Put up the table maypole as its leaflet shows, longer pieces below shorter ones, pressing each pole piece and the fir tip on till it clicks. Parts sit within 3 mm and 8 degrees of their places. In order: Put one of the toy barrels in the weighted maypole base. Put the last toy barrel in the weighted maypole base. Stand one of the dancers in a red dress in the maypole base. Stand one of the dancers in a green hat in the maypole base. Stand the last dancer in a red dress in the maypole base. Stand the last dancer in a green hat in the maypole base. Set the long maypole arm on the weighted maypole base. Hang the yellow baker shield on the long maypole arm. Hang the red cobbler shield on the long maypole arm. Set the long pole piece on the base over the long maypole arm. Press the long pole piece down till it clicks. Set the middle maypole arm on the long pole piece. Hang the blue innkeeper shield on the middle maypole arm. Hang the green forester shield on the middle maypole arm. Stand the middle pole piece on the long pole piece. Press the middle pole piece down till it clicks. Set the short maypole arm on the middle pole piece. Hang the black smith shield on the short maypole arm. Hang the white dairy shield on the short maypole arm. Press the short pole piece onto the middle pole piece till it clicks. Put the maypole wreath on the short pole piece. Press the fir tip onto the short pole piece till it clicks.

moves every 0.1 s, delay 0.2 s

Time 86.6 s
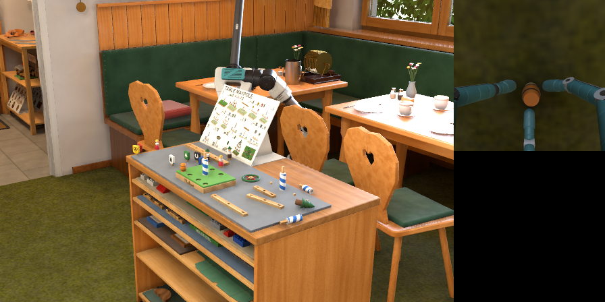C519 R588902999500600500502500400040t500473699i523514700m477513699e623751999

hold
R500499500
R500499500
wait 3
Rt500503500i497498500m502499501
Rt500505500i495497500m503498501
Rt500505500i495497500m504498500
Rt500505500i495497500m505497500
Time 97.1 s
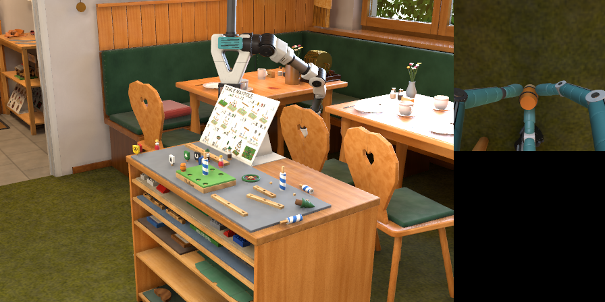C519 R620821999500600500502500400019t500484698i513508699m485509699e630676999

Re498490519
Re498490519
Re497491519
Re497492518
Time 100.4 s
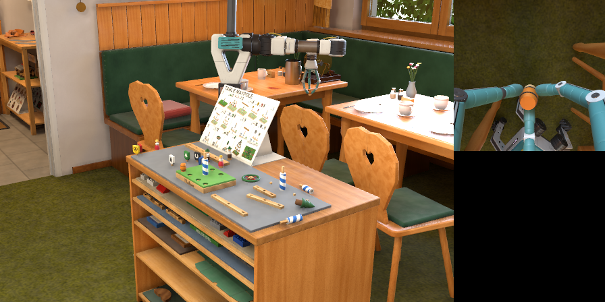C519 R626704999500600501502501400020t500484698i513508699m485509699e648626999

R458449531e503489549
R452457534e501485556
R447464538e497481561
R444471539i485491494m517491494e493478563
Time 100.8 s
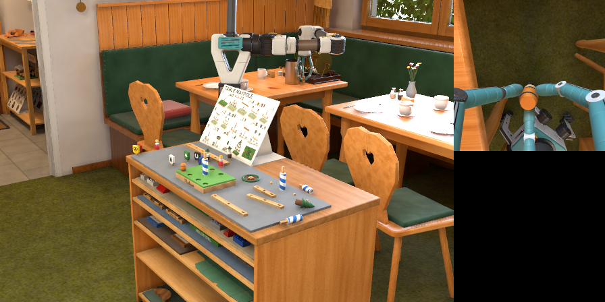C519 R614687999500600501502501400020t500484698i513508699m485509699e649623999

R442477541
R441481540
R441485540
R443488539
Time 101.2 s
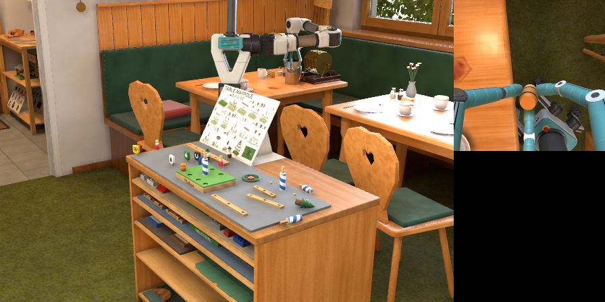C519 R596679999500600500502500400019t500484698i513508699m485509699e646615999

R451490533
R462492525
R476495515
hold
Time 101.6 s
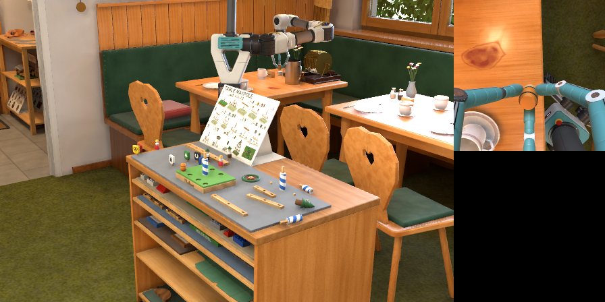C519 R579675999500600500502500400019t500484698i513508699m485509699e638611999

hold
hold
hold
Ri484492494
hold
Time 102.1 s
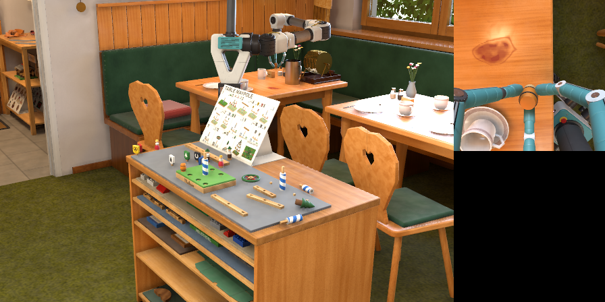C519 R576675999500600500502500400019t500484698i513508699m485509699e637611999

hold
R498499498
hold
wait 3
B498500494
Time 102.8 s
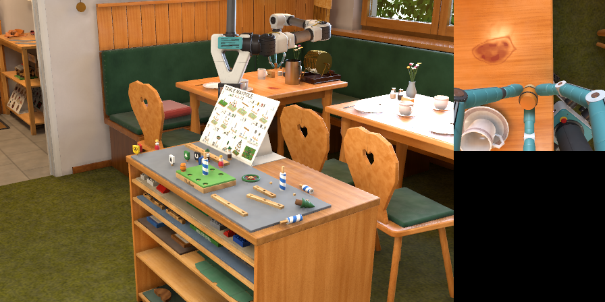C519 R576675999500600500502500400019t500484698i513508699m485509699e637611999

B495501483
B491502470
B487504459
B483504449
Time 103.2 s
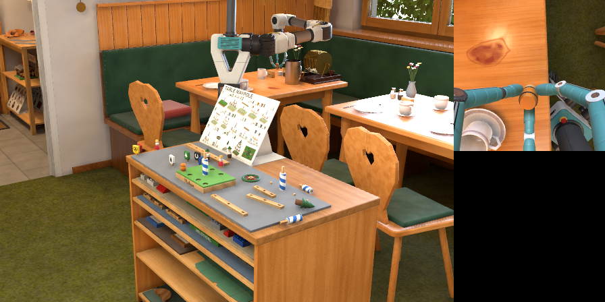C519 R581675999500600500497500400019t500484698i513508699m485509699e638611999

B481505440
B479506432
B477507427
B476506425
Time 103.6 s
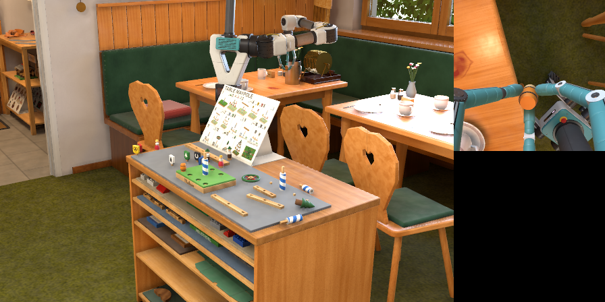C519 R596675999500600500479500402019t500484698i513508699m485509699e640611999

B477506424
B477507424
B477507427
B479506433
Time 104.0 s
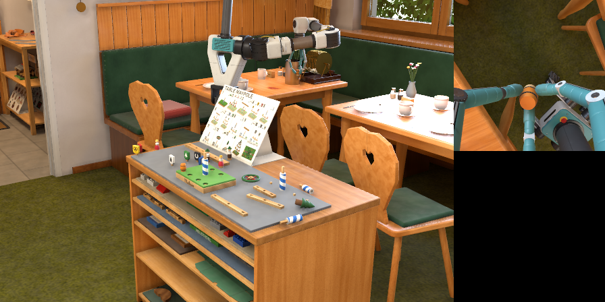C519 R609675999500600500457500410019t500484698i513508699m485509699e634611999

B482505440
B484504449
B487503459
B491502470
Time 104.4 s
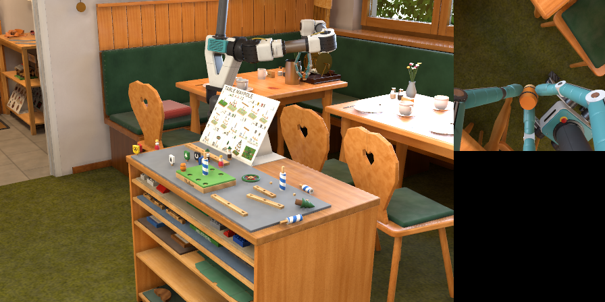C519 R613675999500600501441500419019t500484698i513508699m485509699e622611999

B495501482
hold
hold
hold
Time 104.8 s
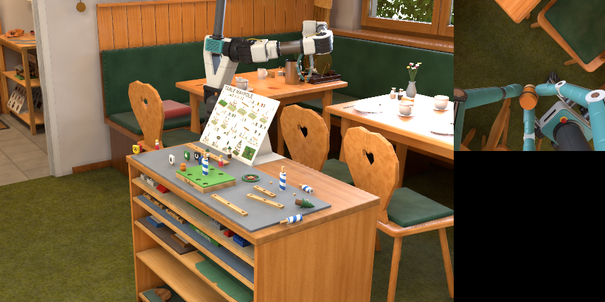C519 R613675999500600501437500423019t500484698i513508699m485509699e617611999

hold
hold
B498500500
B495500499
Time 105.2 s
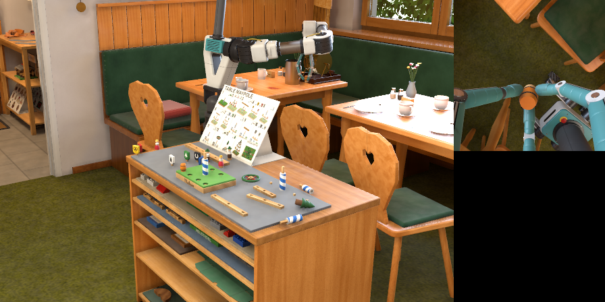C519 R613675999500600500437500423019t500484698i513508699m485509699e617611999

B491501499
B486501499
B481501499
B476502498
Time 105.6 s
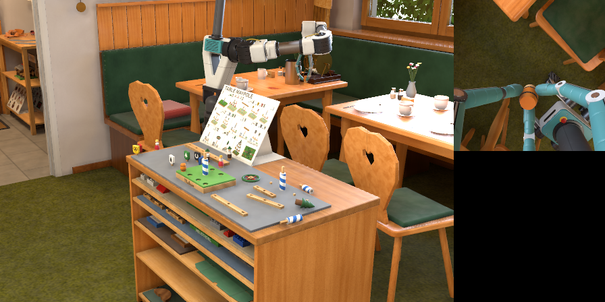C519 R610675999500600500436500423019t500484698i513508699m485509699e614611999

B472502498
B468502498
B464502497
B460503497
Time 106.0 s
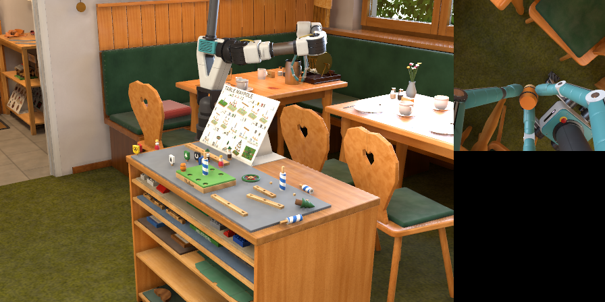C519 R601675999500600500436500423019t500484698i513508699m485509699e605611993

B456503497
B452504496
B449504496
B446504496
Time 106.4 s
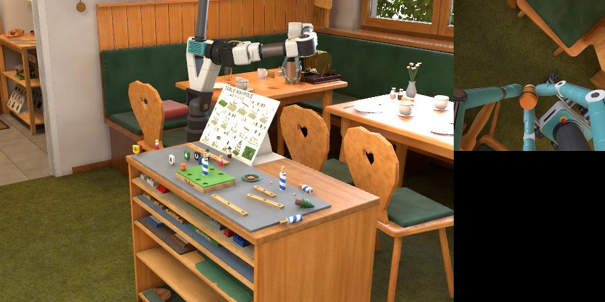C519 R586675999500600500435500424019t500484698i513508699m485509699e589611981

B443504495
B440504495
B437504495
B434504495
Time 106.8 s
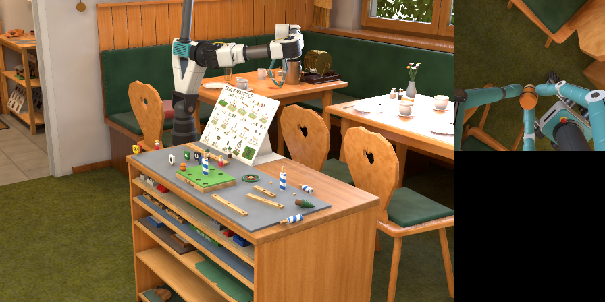C519 R566675999500600500434500425019t500484698i513508699m485509699e568611964

B432505495
B431505495
B430505494
B428505494
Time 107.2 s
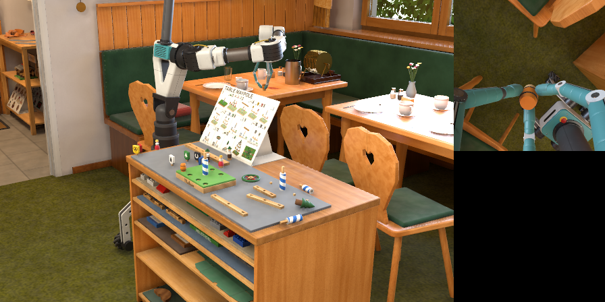C519 R542675999500600500433500426019t500484698i513508699m485509699e542611945

B427505495
B426505495
B425506494
B425506494
